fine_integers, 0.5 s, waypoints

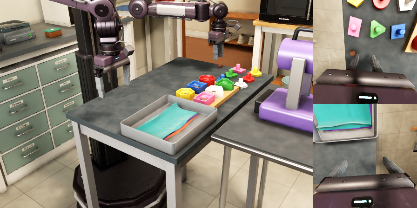R 417 -196 135, 0 0 -100, 26 -97 0, 110. L 312 412 75, 0 0 -100, 25 -97 0, 36. Base. Camera 1307 -673 570, -72 52 -45, 60 80 -5
41714,-19637,13550,-31150,-4055,29,10955,31198,41197,7464,31149,4011,29,3564,0,0,0

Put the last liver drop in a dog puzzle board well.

41716,-19712,13532,-31116,-4017,-176,10955,28766,45420,6051,31080,3946,38,3564,0,3,3
